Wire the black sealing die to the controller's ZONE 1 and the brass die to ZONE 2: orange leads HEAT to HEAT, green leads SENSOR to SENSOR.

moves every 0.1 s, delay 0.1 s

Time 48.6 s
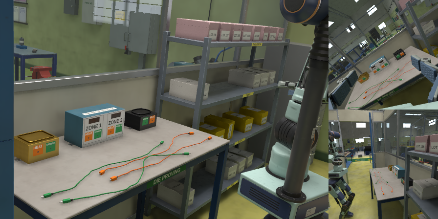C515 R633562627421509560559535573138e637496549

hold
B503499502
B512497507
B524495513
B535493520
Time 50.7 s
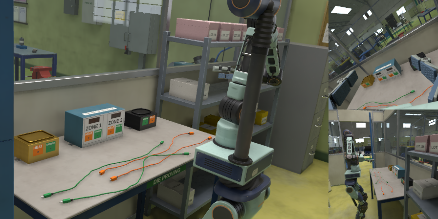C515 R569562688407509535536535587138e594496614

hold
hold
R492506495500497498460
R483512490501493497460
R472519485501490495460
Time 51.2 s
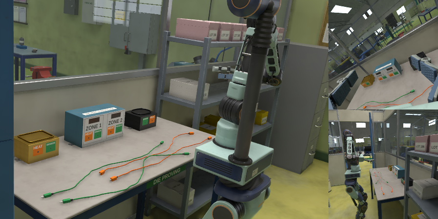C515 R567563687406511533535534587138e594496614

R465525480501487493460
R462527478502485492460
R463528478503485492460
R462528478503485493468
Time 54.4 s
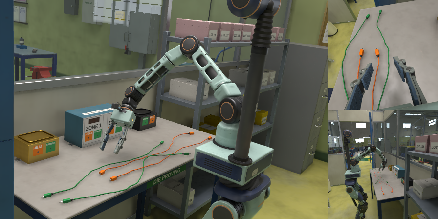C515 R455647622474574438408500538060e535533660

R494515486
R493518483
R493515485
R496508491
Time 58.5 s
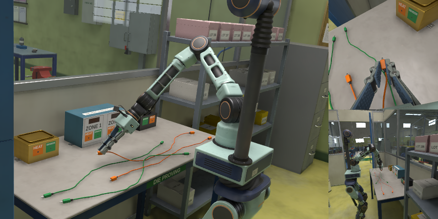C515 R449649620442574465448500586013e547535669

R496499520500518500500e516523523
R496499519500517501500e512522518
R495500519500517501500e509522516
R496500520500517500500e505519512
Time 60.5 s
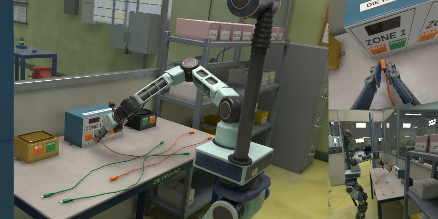C515 R435652662447574542561500579013e537561677

R499500501
hold
hold
hold
R497500500
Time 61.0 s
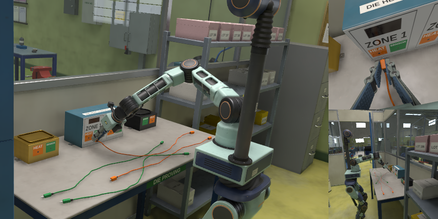C515 R434652663446573541561500579013e537562678

R494500501
R492501501500500499500
R493500502500499499500
R494500503
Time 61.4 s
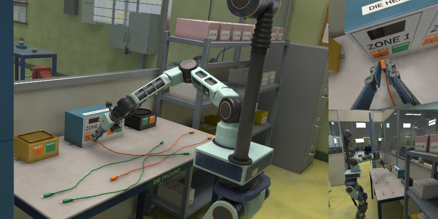C515 R431652663447574541561500579013e536563677

R494500504
R494500504
R493500505
R492499506501500501500
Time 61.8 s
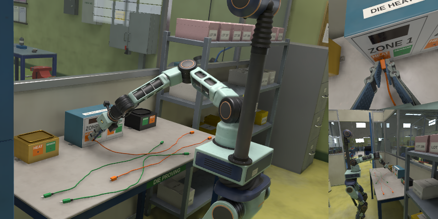C515 R429652665447574541561500580013e535563677

R490500507501500502500
R490500508
R490500508502500503500
R488500509
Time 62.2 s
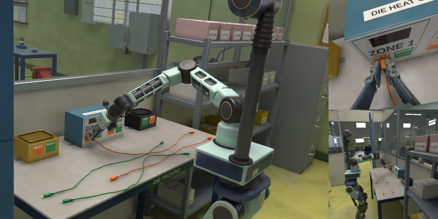C515 R427652666447574541560500580013e534563676

R486500510
R485500511
hold
hold
R486500510
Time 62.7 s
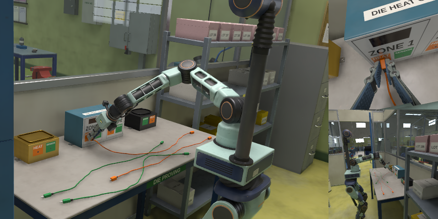C515 R427652666447574541560499580013e534564676

R490500508
R494500505501500502500
R498500502500500501500
R502500499
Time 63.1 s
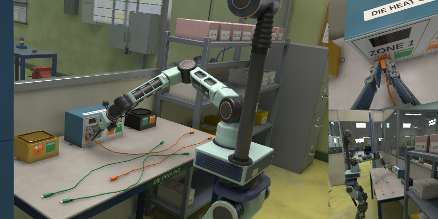C515 R427652666447574541560499580013e534563676

R503500499
hold
R502499499
R502499499500501499500
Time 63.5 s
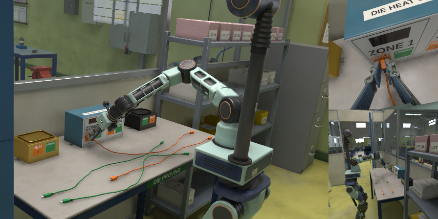C515 R428652666446573541560500580013e535563677

hold
hold
R503499499500500500522
hold
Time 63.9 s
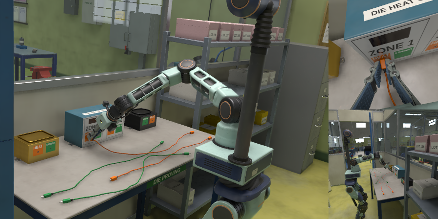C515 R427652666446574541561500579013e534563676

R502499499
hold
hold
hold
hold
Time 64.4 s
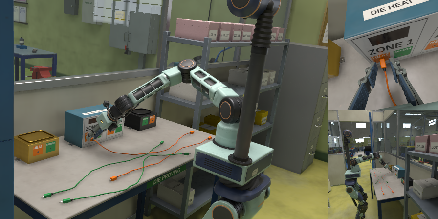C515 R428652665446574541561500579036e535563676

hold
R506492495499496499524e508496504
R513484488499492498500
R517479479499488498500
R515479468498484498500
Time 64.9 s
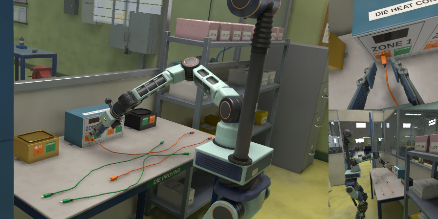C515 R432648662445575536554499584047e538560678

R508487458498483498500
R499496451499483499500
R494501447500482499500e488502494
R494501446500482499500e486504493
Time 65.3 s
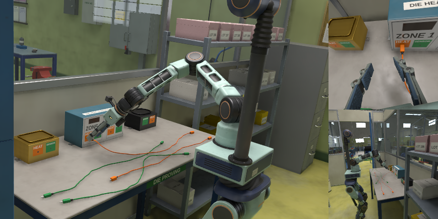C515 R433643642439577520530500595060e542553677

R495501447499483499500e484503491
R494501447499483500500e484502490
R494501446499483500500e483503489
R495502447500483501500e482505488
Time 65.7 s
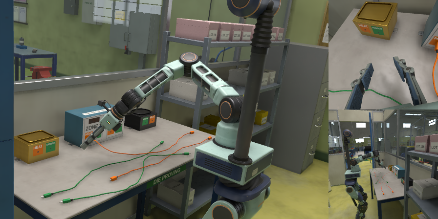C515 R430644618437577503504500600060e534554673

R494502448500483501500e482505488
R494502447499482501500
R495501447499483502500
R495501448498483503500
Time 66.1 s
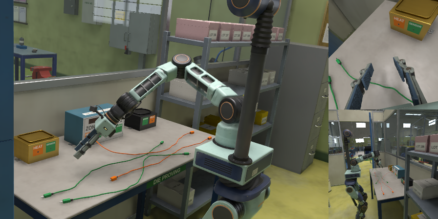C515 R427645595437577486478500598060e525556667

R495501447498483504500e482510485
R494501448498483504500e481512483
R495501446498482503500e482511483
R494502448497483503500e482508480
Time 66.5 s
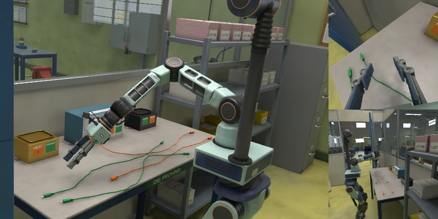C515 R424645572439573468453500588060e517560660

R492506451497483503500e481507476
R489510456498484503500e480506471
R487512468499487502500e484506475
R488511481499491501500
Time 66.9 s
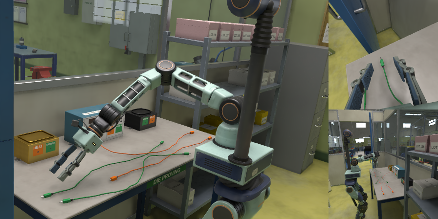C515 R419648551447569451433500574060e507563649

R493506493
R498501499500499500500
hold
hold
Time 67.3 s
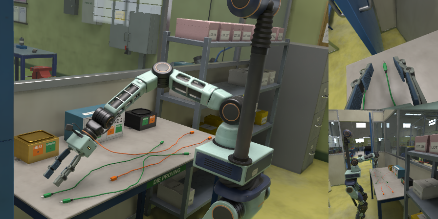C515 R416650548450569448428501570060e504565644

R499508499500501500476
R498515497
R497521495500501501500
R497522495500502501500
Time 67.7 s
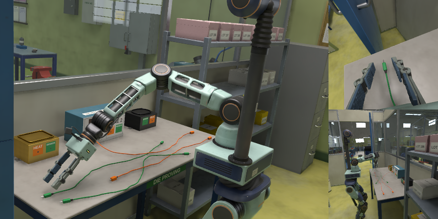C515 R415655547449569449429500571043e503567643

R498519496
R498514498
R499508499
hold
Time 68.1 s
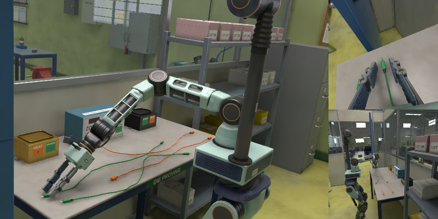C515 R415662545448569449430500572036e501574642

hold
hold
R500499500500500500464
hold
hold
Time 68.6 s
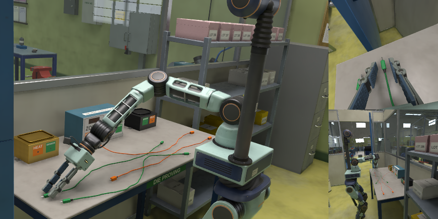C515 R414662545448569449430500572032e501575642

hold
hold
hold
hold
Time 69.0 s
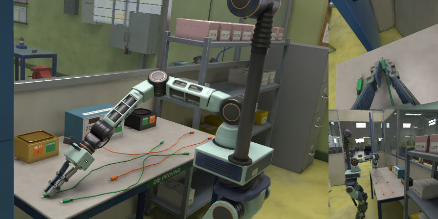C515 R415662545448569449430500572011e501575642

hold
hold
hold
R500490503500503500500
R501479507500506500500
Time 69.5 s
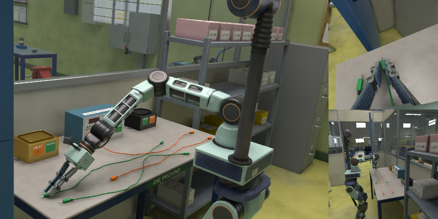C515 R415662545448569450431500572011e501575642

R504471516500511500500
R507468526500514500500
R509477538500515500500
R511490546500515499500e520500532
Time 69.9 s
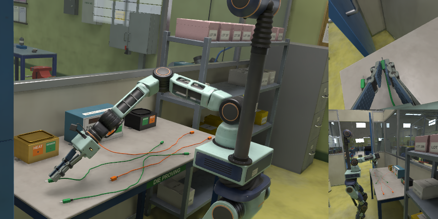C515 R417649554439568460444500583011e505571649

R512498549500515500500e522507534
R513500550500515500500e523506532
R513501549500514500500
R513501549500514499500
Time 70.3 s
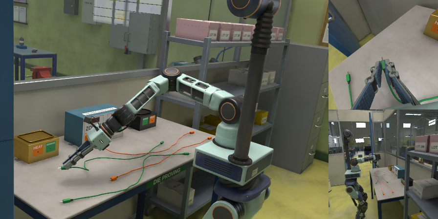C515 R424648576432568474464500593011e516572663

R513501549500514499500
R513501550501514500500
R513501550501515500500e523502520
R513501550500515499500e524503519
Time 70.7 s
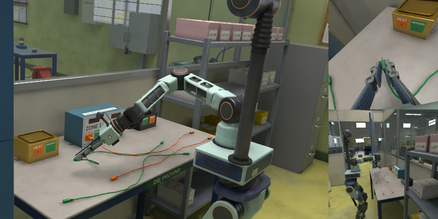C515 R430648597428568489485500599011e527572673

R513500549500514499500
R513500549500514500500
R513500548500514500500
R513501549501514500500
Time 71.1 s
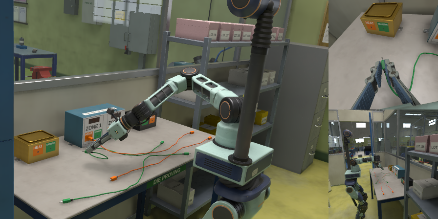C515 R437648619427568505507501600011e538572681

R513501550501515499500e522501512
R514500550500515499500
R513500549500514500500
R513500550501514500500
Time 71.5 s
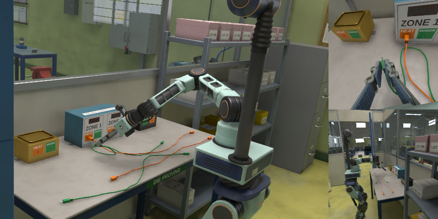C515 R444648641430569520528500596011e549572686

R513501549501514500500
R511502548500515500500
R501505544500515500500e506506503
R490508539500514499500e493510499
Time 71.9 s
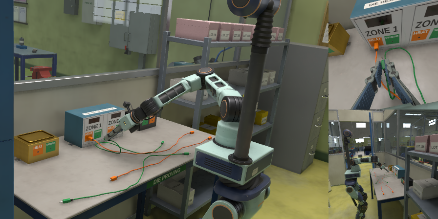C515 R449649662436568535549500587011e559571689

R485509527501511499500
R485507516501508500500
R488504509
R491502505
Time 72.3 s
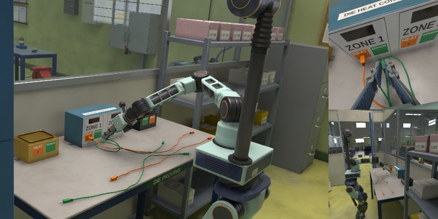C515 R443652673443569545561500579011e554575688

R496500503
hold
hold
hold
R498500501500501500500
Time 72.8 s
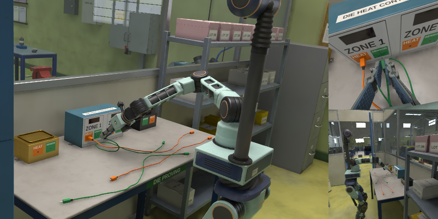C515 R442652674442569544561500579011e553575687

R495499502
R494499503
R494500504
R493500505
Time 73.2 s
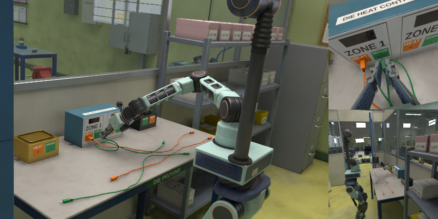C515 R440652675443569545562500579011e551575687

R492500506
R491500507501500501500
R490500508501500502500
R489500508
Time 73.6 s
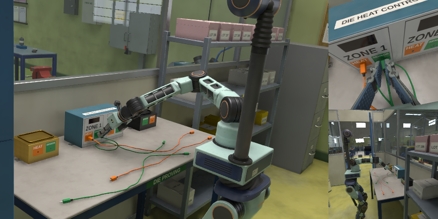C515 R437652677443569545562500579011e550575686

R490499507502500502500
R489499509502501503500
R487499510
R486499511502500504500
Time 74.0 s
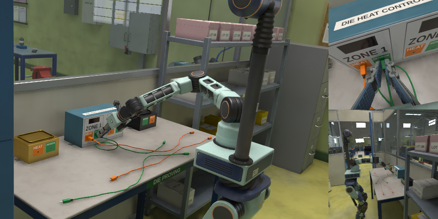C515 R437652677443569545562500579011e549576686

hold
hold
R487499510
R490499507502501503500
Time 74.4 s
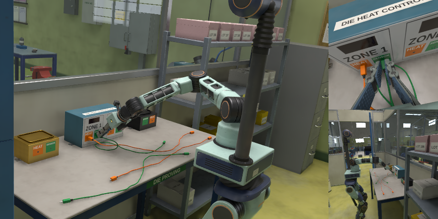C515 R437652677443569545561500579011e549575686

R495499504501501502500
R499499501501500501500e502503501
R503499499500500501500e504504502
R503499498
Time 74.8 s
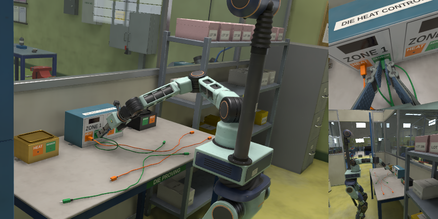C515 R437652677443569545562500579011e550576686

hold
hold
R503499498500500499525
hold
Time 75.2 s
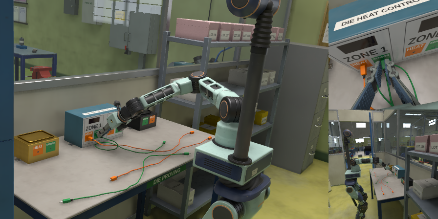C515 R437652677442568545562500579011e550576687

hold
hold
hold
hold
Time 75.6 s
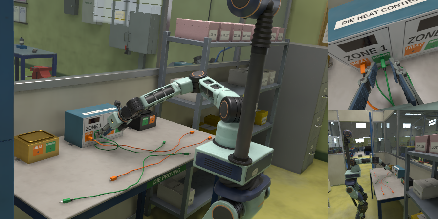C515 R437652677443569545562500579036e551576687

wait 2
R506493496500497500524
R513485490500493500500
R519479483500488500500
R521479477499484499500
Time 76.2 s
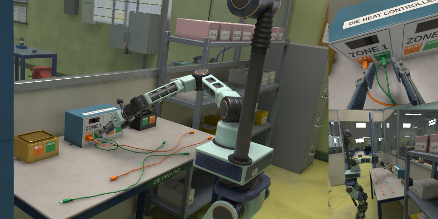C515 R441648674440569541556500583052e554573688

R519486473499482499500
R516494470499482499500e522492503
R514500468500482499500
R513501467500482499500
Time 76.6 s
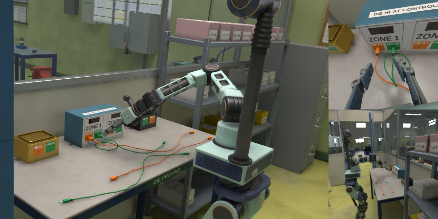C515 R449643661432570523532500595060e566565689

R513501467499483499500
R513502467499482499500
R513502468500482499500
R513501468500482499500
